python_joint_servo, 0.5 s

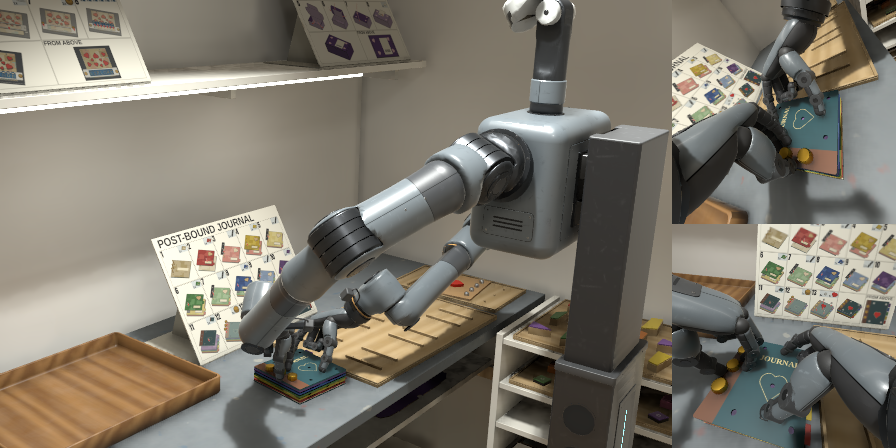R joints 37 12 -88 82 -10 -60 132, 449 181 46, 8 51 -85, 97 -23 -5, 55, tips 19 -2 123, 28 95 125, 6 44 74, -13 41 65. L joints 25 73 -67 88 -47 28 92, 458 262 50, 2 -4 -100, -47 88 -5, 21, tips 16 -28 124, 25 -65 125, 6 -66 124, -13 -40 66. Torso joints 778. Base. Camera -516 1480 806, 55 -79 -27, -82 -58 3
right.servo_j([0.642, 0.203, -1.538, 1.436, -0.172, -1.039, 2.308])
right.gripper.move(0.055)
right.move_thumb(0.019, -0.002, 0.123)
right.move_index(0.028, 0.095, 0.125)
right.move_middle(0.006, 0.044, 0.074)
right.move_ring(-0.013, 0.041, 0.065)
left.servo_j([0.430, 1.280, -1.178, 1.528, -0.816, 0.483, 1.608])
left.gripper.move(0.021)
left.move_thumb(0.016, -0.028, 0.124)
left.move_index(0.025, -0.065, 0.125)
left.move_middle(0.006, -0.066, 0.124)
left.move_ring(-0.013, -0.040, 0.066)
torso.move(0.778)
base.move(0.000, 0.000, 0.000)

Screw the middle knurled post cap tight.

right.servo_j([0.640, 0.190, -1.545, 1.409, -0.177, -1.039, 2.312])
right.gripper.move(0.052)
right.move_thumb(0.016, -0.001, 0.124)
right.move_index(0.027, 0.093, 0.125)
right.move_ring(-0.013, 0.041, 0.066)
left.servo_j([0.722, 0.992, -1.287, 1.042, -0.980, 1.292, 0.906])
left.gripper.move(0.000)
left.move_thumb(0.021, -0.065, 0.108)
left.move_index(0.024, -0.046, 0.118)
left.move_middle(0.006, -0.048, 0.117)
left.move_ring(-0.013, -0.040, 0.063)
torso.move(0.777)
base.move(0.000, 0.000, -0.001)
